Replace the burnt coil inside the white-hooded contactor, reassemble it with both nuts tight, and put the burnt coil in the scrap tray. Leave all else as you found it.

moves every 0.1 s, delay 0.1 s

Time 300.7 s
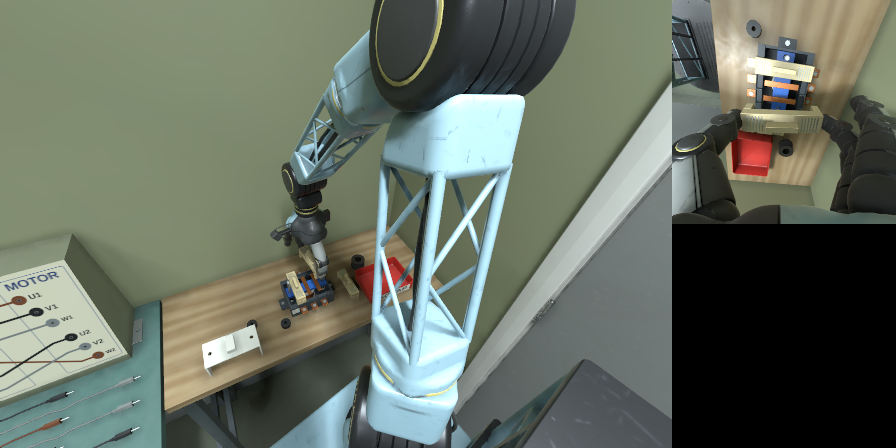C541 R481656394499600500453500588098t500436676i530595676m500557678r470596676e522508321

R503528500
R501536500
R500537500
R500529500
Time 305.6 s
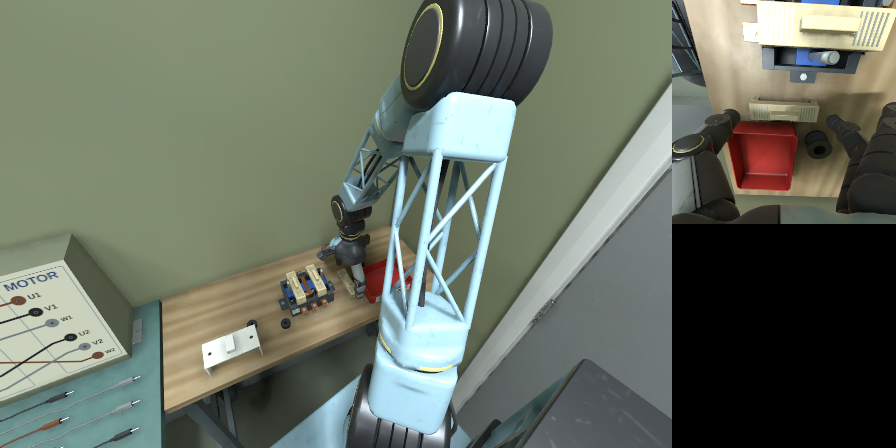C541 R509683398500600499459501591119t500427676i530624657m500570678r470624657e533516340

R500515499
R500511499
R500506500
R500502501501500500500
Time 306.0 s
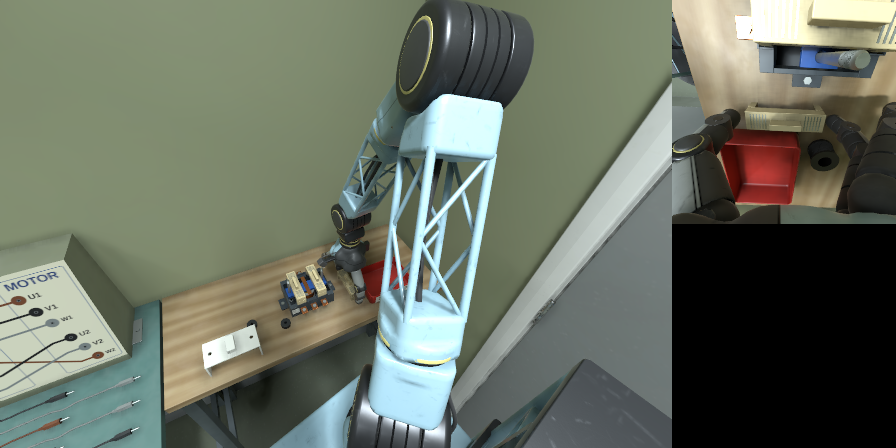C541 R509688397500600499459501591119t500427676i530624657m500570678r470624657e533519346

hold
R500500499
hold
R500500500
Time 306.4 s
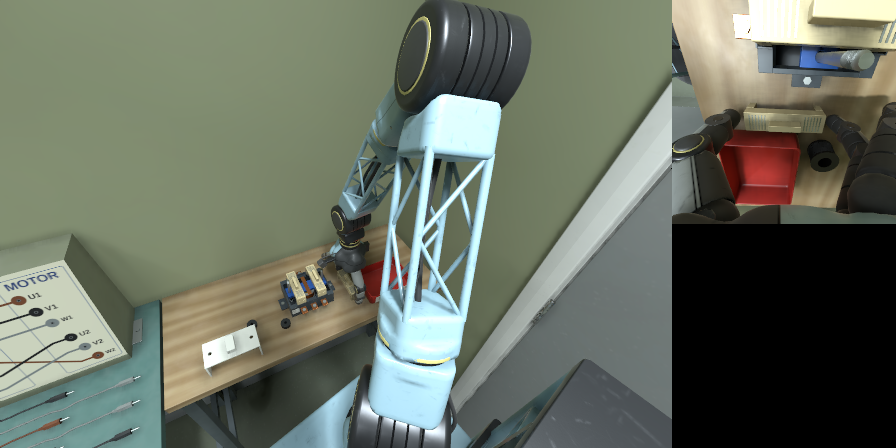C541 R509689398500600500459500591119t500427676i530624657m500570678r470624657e533519346

Rt500503500m500496500
Rt500506500m500493500
Rt500509500m500490500
Rt500510500m500495500
Rt500508500m500495500
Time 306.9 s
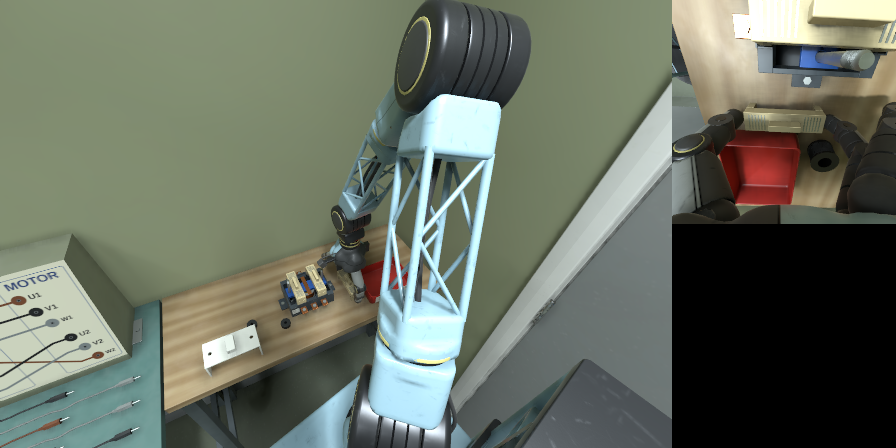C541 R509689398500600500459500591106t500434676i530624657m500563678r470624657e533519346

Rt500502501i500499501m500488500r500499501
Rt500518501i500496503m500461496r500494505
Rt500535497i500493506m500440486r500493506
R500499500t500543495i500493506m500437482r500492506
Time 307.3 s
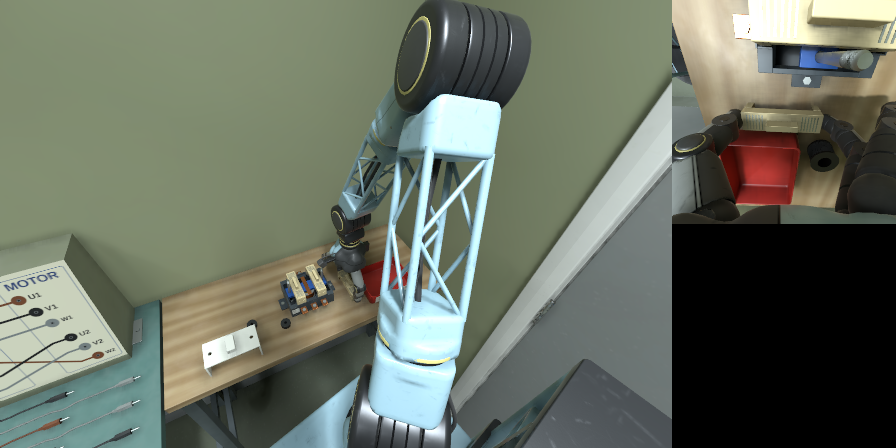C541 R509689398500600500459500591100t500434676i530622660m500557678r470621660e533519346

R500497500t500542495i500492506m500441483r500492506
R500490500t500537496i500492506m500448487r500492506
R500479500t500531498i500492506m500456492r500492505
R500468500t500524499i500492505m500465495r500492505
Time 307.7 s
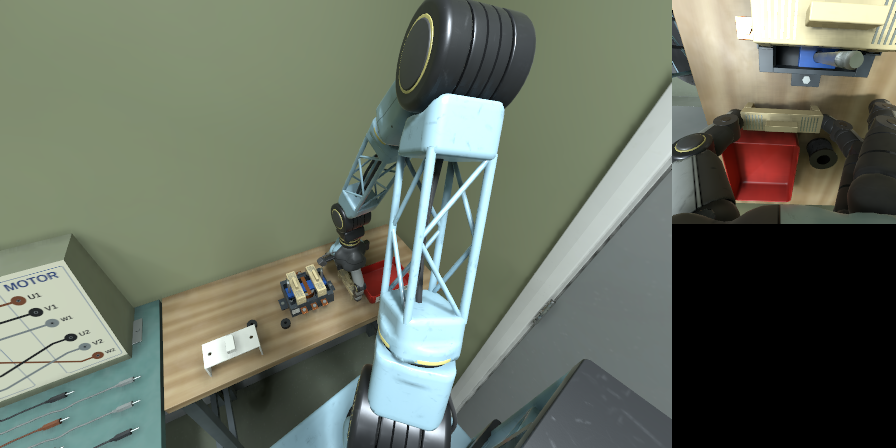C541 R509686398500600500459500591099t500435676i530613667m500557678r470612667e533518345

R500460499t500518500i500493504m500473497r500492505
R496457499t500515500i500496502m500477498r500492505
R488456497t500514500i500495503m500479498r500492505
R472460494i500494503m500479499r500494503
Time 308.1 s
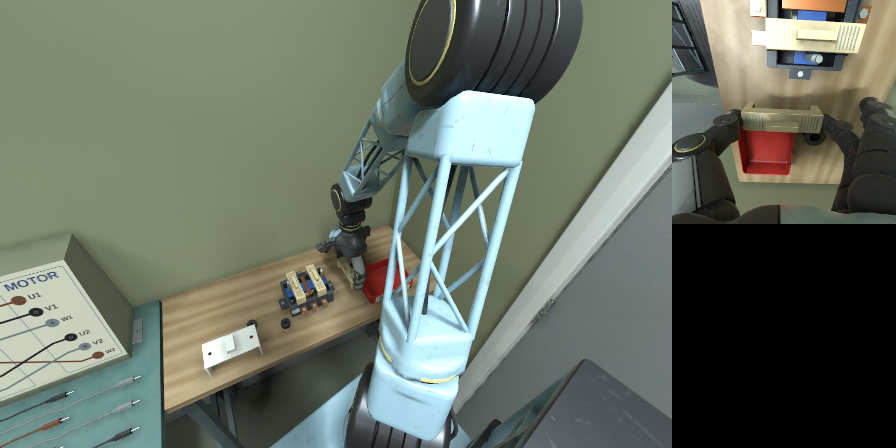C541 R508671397501600500459500591100t500435676i530605672m500558678r470602673e532512331

R455465490t500515500m500477498
R442475487t500518500m500473497e484494485
R437488486499500501500t500519500i500497501m500470497r500498501e487499498
R446502488t500522500i500497501m500466496r500498501
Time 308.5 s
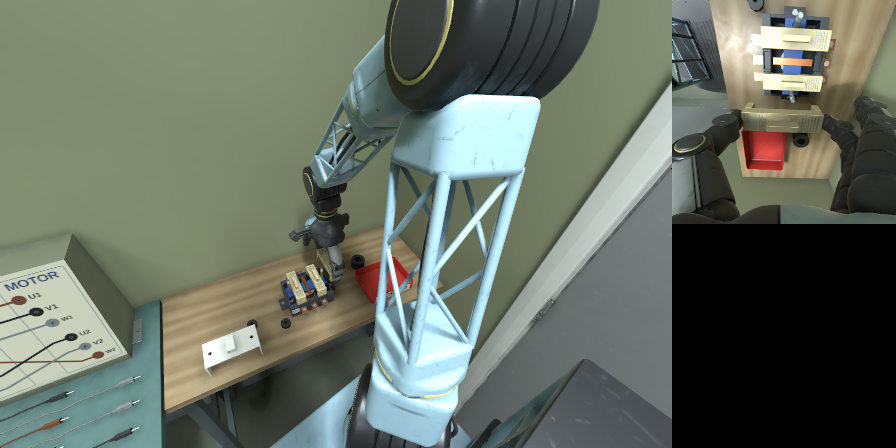C541 R490658394501600500459500591100t500436676i530599675m500559678r470597675e525507320

R462514492t500532498m500451490r500499500
R479522496t500545493m500435480
R492527498t500546493m500433479
R498528500t500547492i500499500
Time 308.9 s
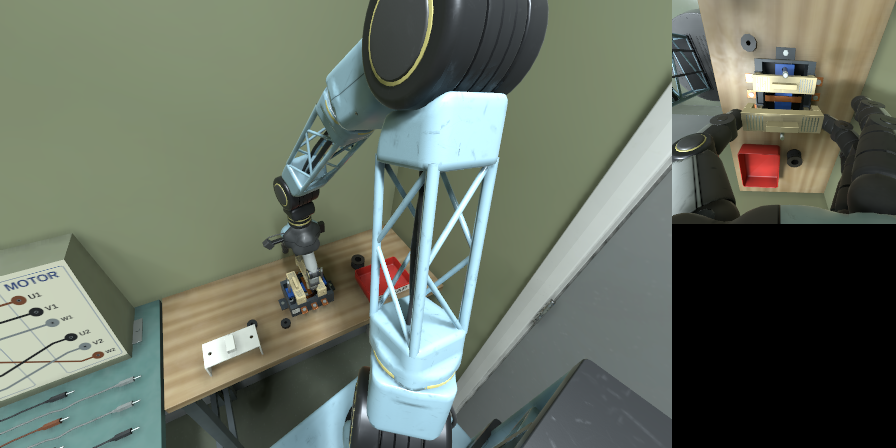C541 R476664391500600500459501591099t500436676i530596676m500558678r470596676e522509326

R500527500m500434478r500499500
R501521500
R501514500
R500506499
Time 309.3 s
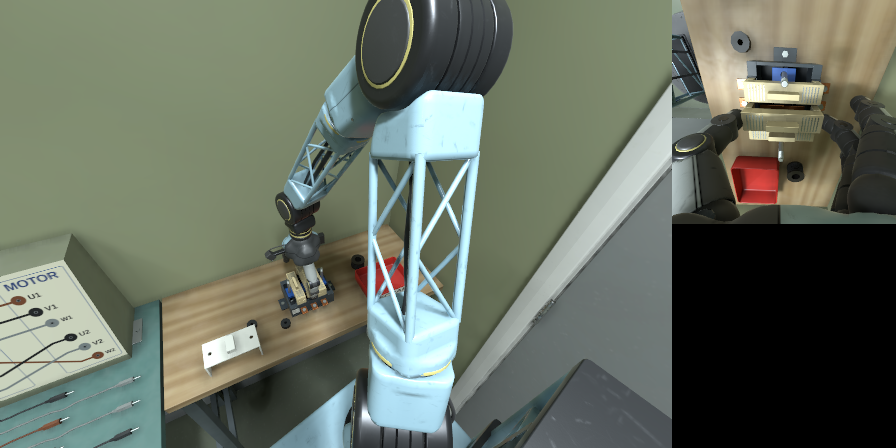C541 R476674391500600499459501591098t500436676i530595676m500558678r470595676e521513335

R500502499
R500501500
hold
hold
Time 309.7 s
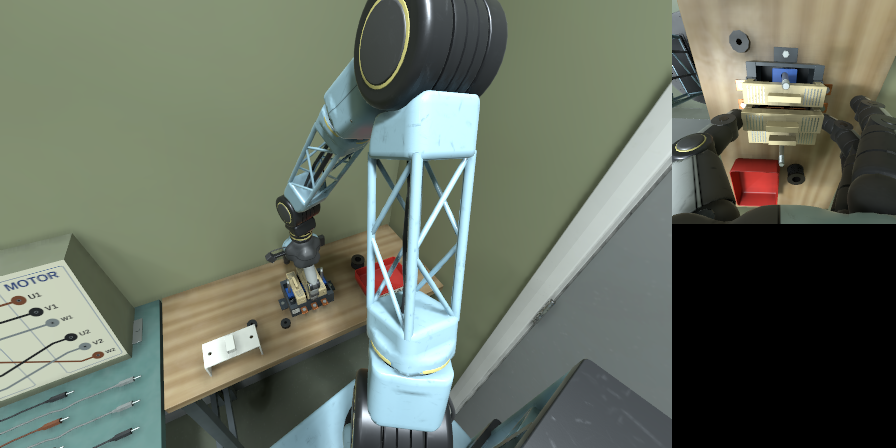C541 R476675391500600500459500591098t500436676i530595676m500558678r470595676e520514337

hold
hold
R500501500
R500502500
R500504500
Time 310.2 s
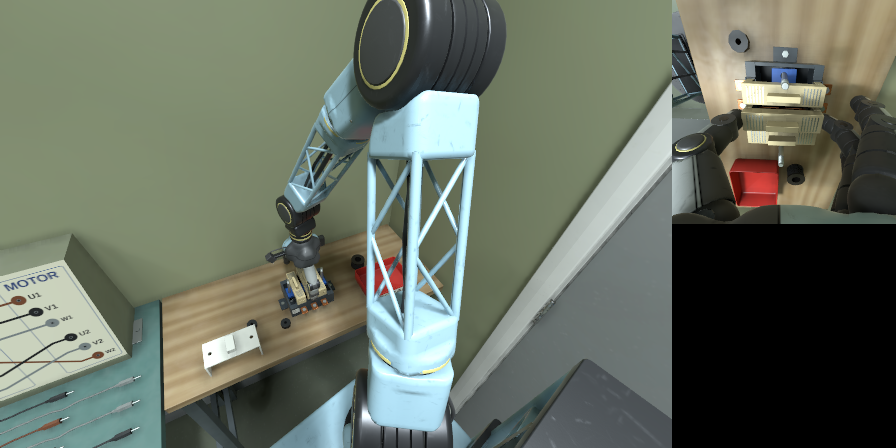C541 R476675391500600500459500591098t500436676i530595676m500558678r470595676e520514337

R500504500
R500505500
R499505500
R499504500
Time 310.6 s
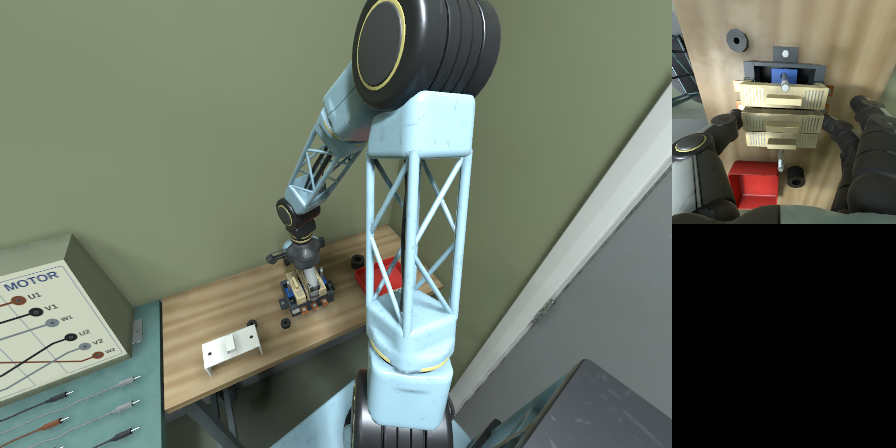C541 R476677391500600500459500591098t500436676i530595676m500558678r470595676e520515339

R500502500
hold
hold
hold
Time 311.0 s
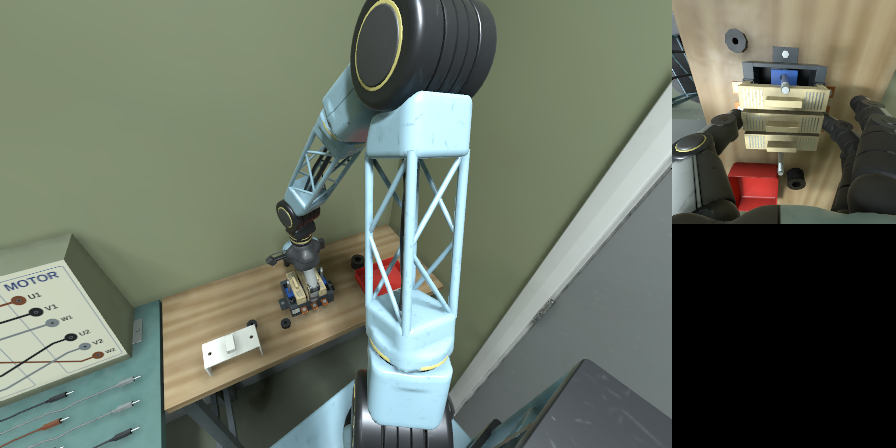C541 R476678391500600500459500591098t500436676i530595676m500558678r470595676e520515340

Rt500524499m500464495
Rt500501500m500500501
Rt500499500
Rm500500501
R500500500t500499500m500499500
R500499500t500499500i500502499m500500499r500502499
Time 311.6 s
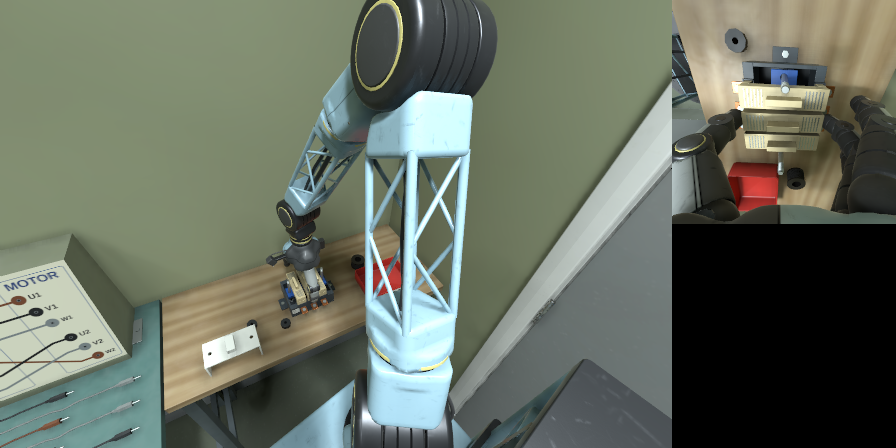C541 R476678391500600500459500591104t500434676i530595676m500561679r470595676e520515340

R500493500t500495501i500504498m500504500r500504498
R500488500t500490501i500516492m500510500r500516492
R500483500t500491500i500520489m500510500r500520489
R499483499500499500500t500495500i500516490m500506500r500516490
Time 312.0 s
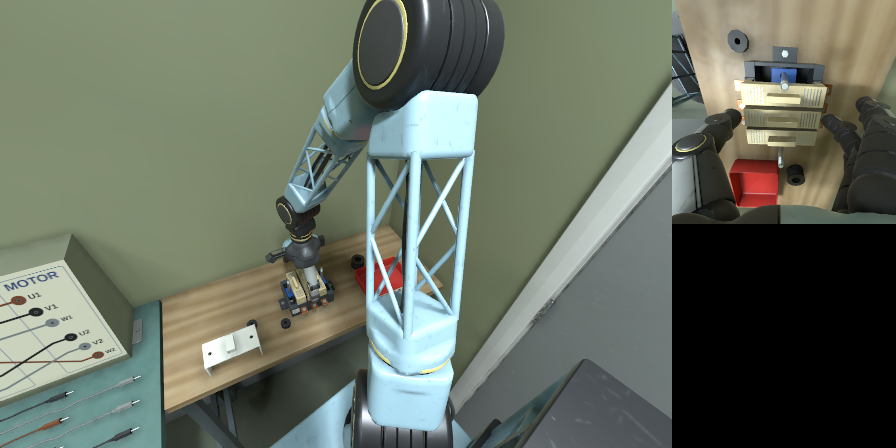C541 R476675391500600500459500591117t500427677i530605671m500567679r470605671e520514338

R495484495500496500500t500499499i500514490m500501499r500514490
R490488489500490500500t500501500i500510492r500510492e502495489
R479491478500480500500t500502500r500507494e499496490
R470494469500470500500t500503499i500502498e496496490
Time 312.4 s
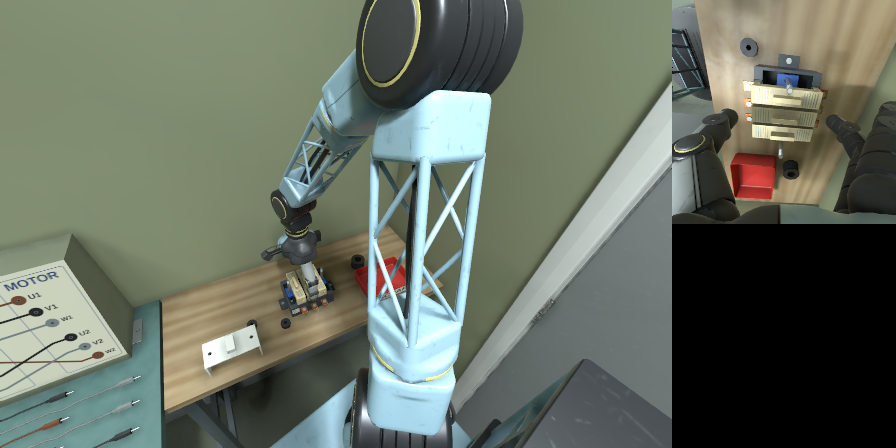C541 R473669388500600500451500587122t500424676i530622659m500570678r470622659e521511332

R462496460500462500500i500504497r500505496e492497491
R458498455500458500500t500502500r500505496e491498495
R456499453500457500500t500501500i500502498e490500499
R455500452500457500500i500501499e490502504
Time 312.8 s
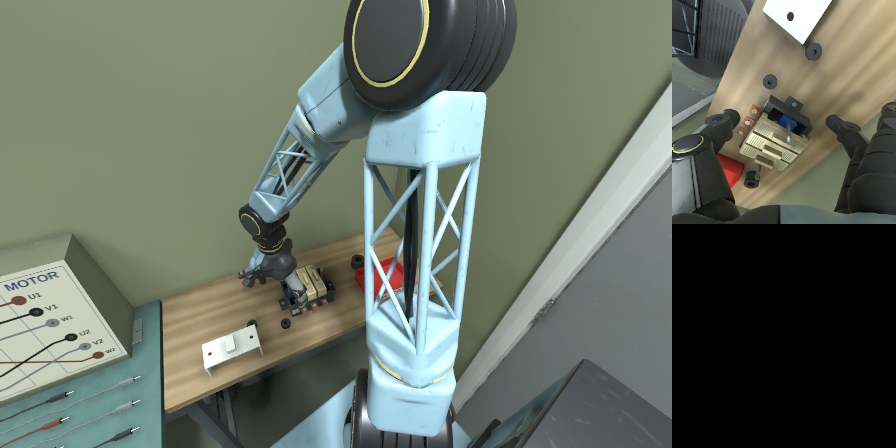C541 R458668372500600501413500550119t500427676i530624657m500570678r470625657e518510328

R455501452499456500500
R456501454499457500500
R459503457499460500500
R464503462499465501500
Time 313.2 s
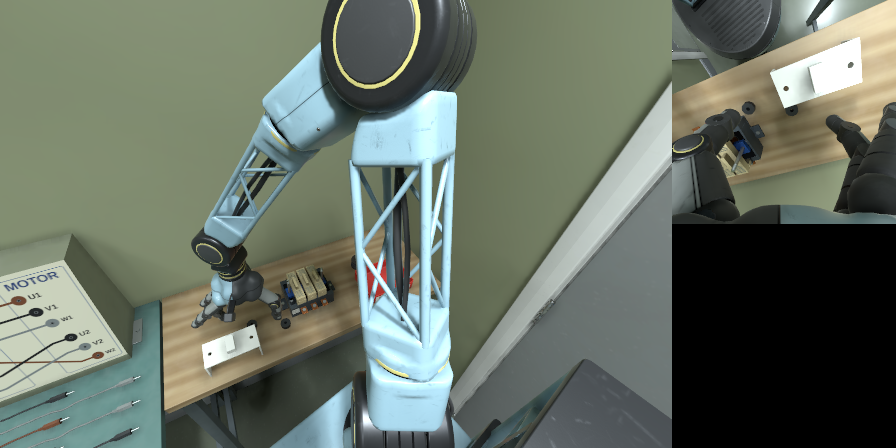C541 R440668354501600501400501492119t500428676i530625657m500570678r470623658e513511330

R474504472499474501500
R484504483499484501500
R492506492499493500500
R497506497
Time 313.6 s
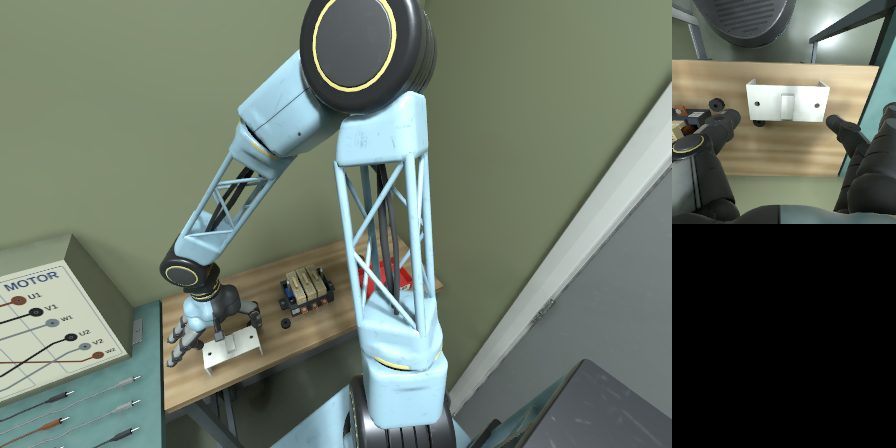C541 R430669344500600500409500460119t500428676i530625657m500570678r470623658e507514336

R500504500500500500500
hold
R501500500
hold
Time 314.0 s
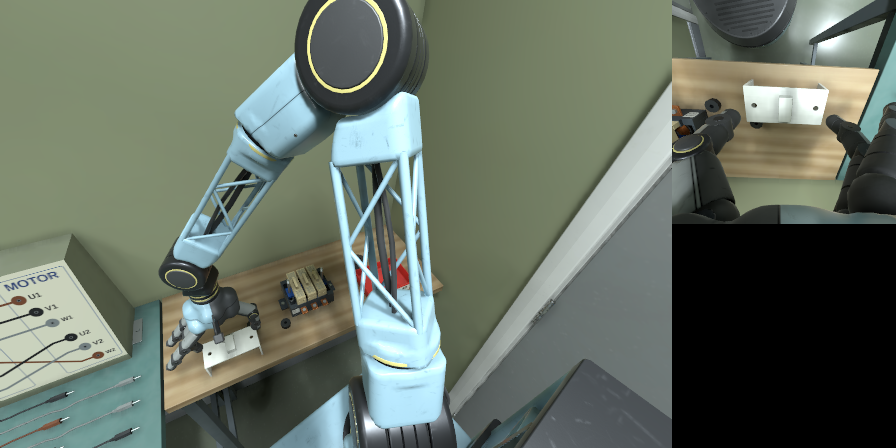C541 R430671344501600500409501459119t500428676i530625657m500570678r470623658e506515338

hold
R500500500
hold
Rt500499501i500498502m500501501r500500499
Rt500494501i500491507m500506501r500492506
Rt500487501i500479515m500511501r500485511
Rt500483500i500472518m500515501r500479513
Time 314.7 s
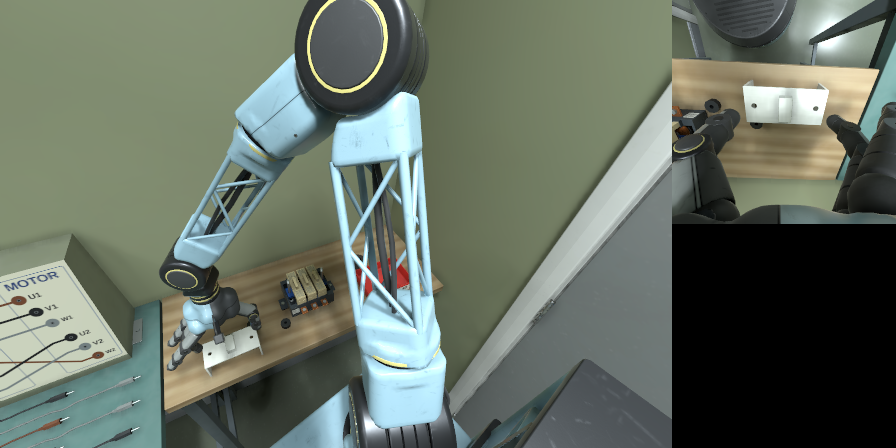C541 R430671344500600500409501459123t500426676i530622659m500572678r470619662e506515338

Rt500489501i500475514m500510501r500484509
Rt500492499m500509499r500492503
Rt500496499r500500499
Rr500504497
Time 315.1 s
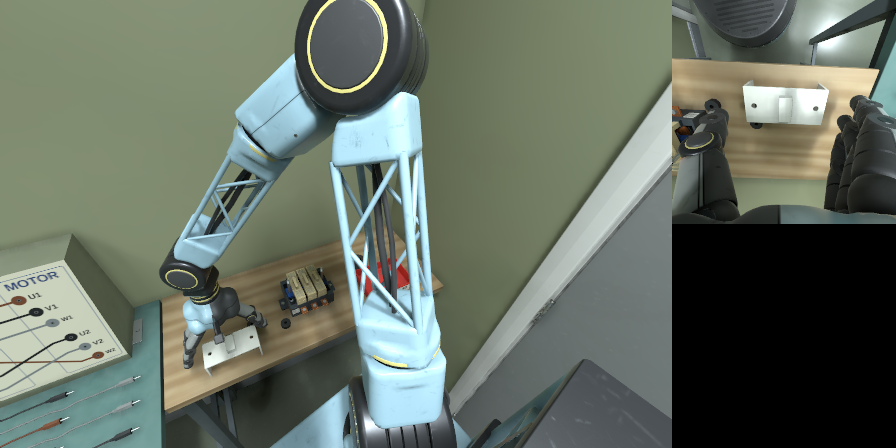C541 R430671344500600500409501459152t500410677i530593677m500587679r470592680e506515338

Rr500506496
R499504500r500506496
R499511500500500501500r500506496
R499518500r500506496
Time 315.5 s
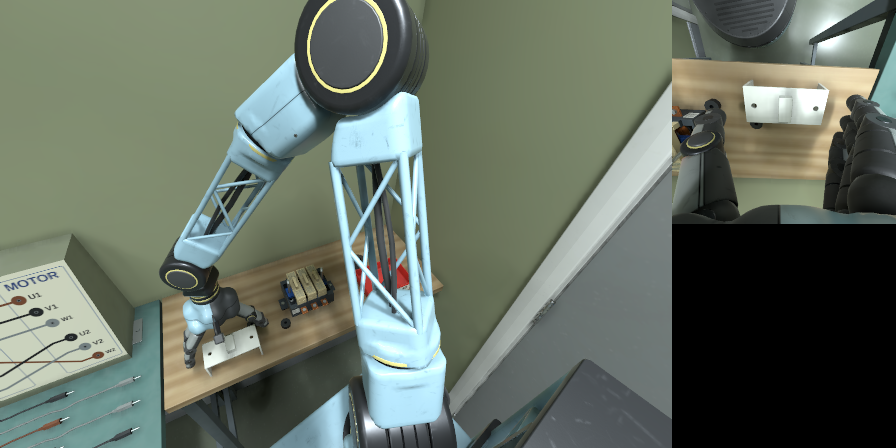C541 R430671344500600500409501459152t500408676i530591678m500590678r470590680e505515338

R500522500r500506496
R499522499r500506496
R499520500r500507496e487510515
R500515500e491508512
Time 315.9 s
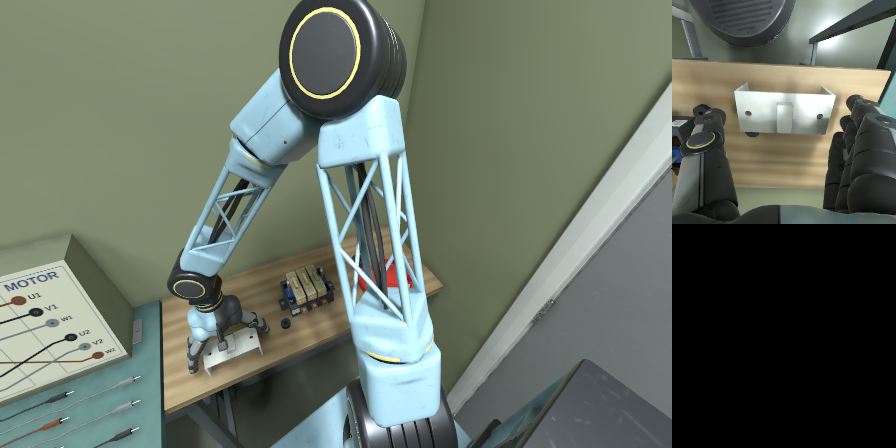C541 R429679343500600500409500459152t500407676i530591678m500590678r470589681e500519343

R501509501e495505507
R500504500e497502501
Re499501500
Rr500506496
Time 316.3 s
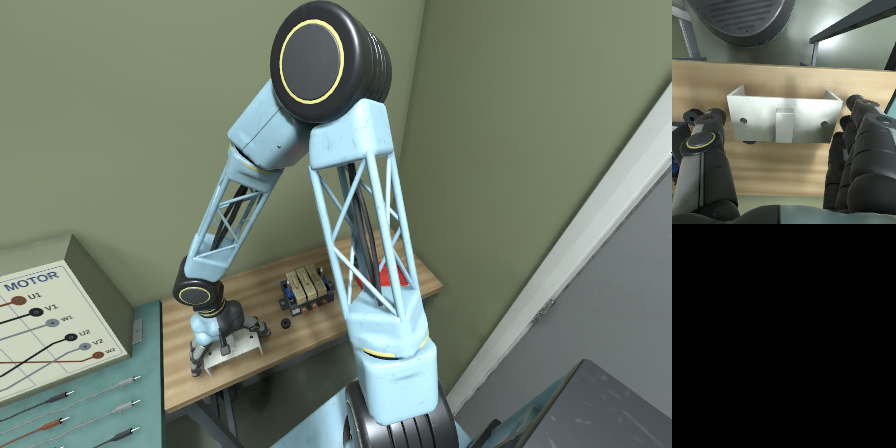C541 R429684344500600500409500459152t500407676i530591678m500590678r470589680e497521347

Rr500506496
Rr500506496
Rt500502500i500498500m500498500r500499498
Rt500505500i500495500m500495500r500496498
Rt500508500i500492500m500491500r500492498
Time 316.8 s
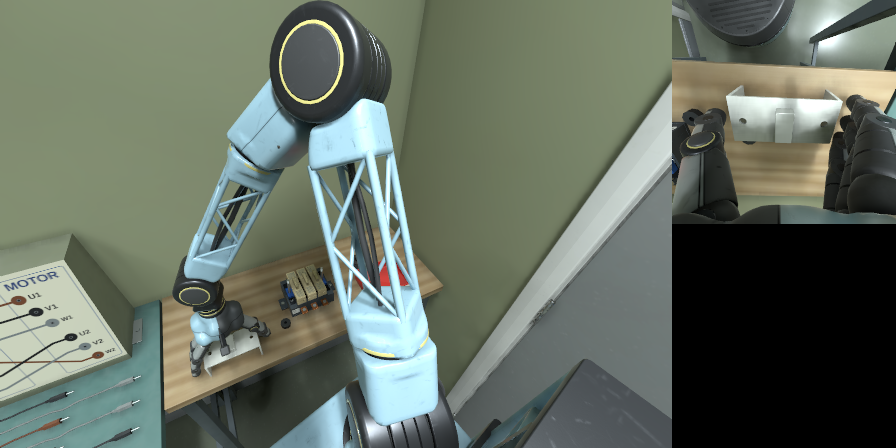C541 R429684344500600500409500459152t500408676i530590678m500590678r470590680e497521347

Rt500510500i500490500m500490500r500492498
Rt500510500i500490500m500490500r500492499
Rt500507500i500497500m500496500r500498499
Rt500497500i500502500m500501500r500502500
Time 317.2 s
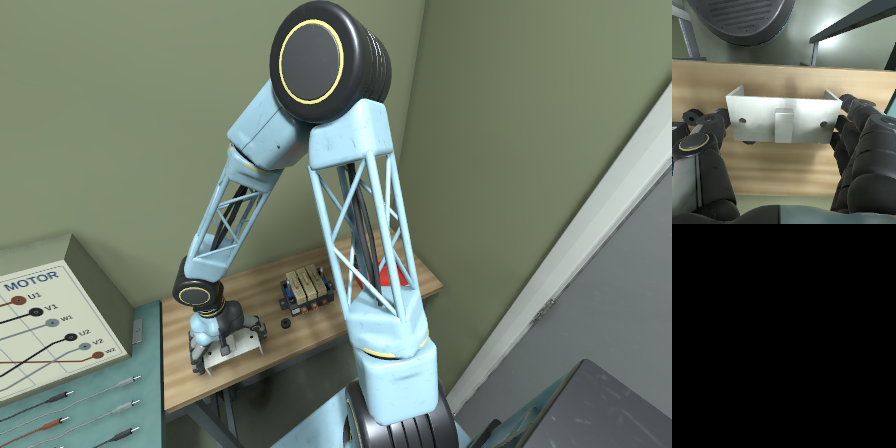C541 R429684344500600500409500459137t500418676i530579679m500578678r470579679e497521347

Rt500508503i500496501m500495501r500496501
Rt500521505i500488502m500487502r500488502
Rt500531505i500483503m500482503r500483503
Rr500485503
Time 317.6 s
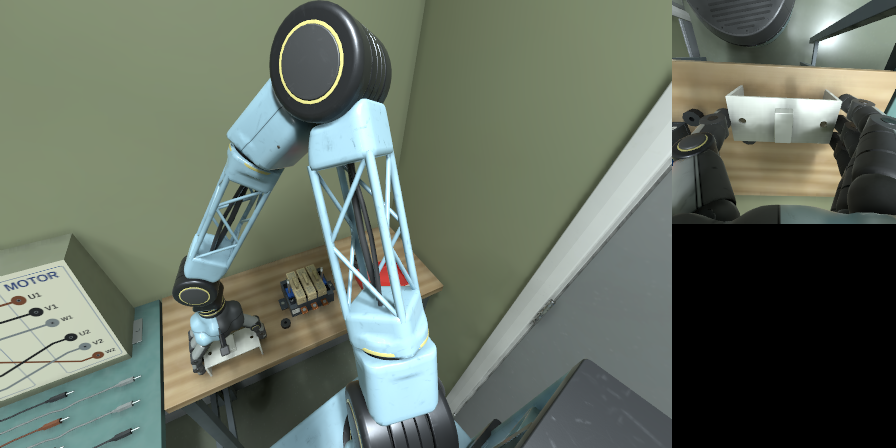C541 R429684344500600500409500459135t500419677i530578679m500578678r470578679e497521347

R501498500t500532503i500482502m500481502r500483502
R501495500
R500486500r500483502
R500477501
R504467505
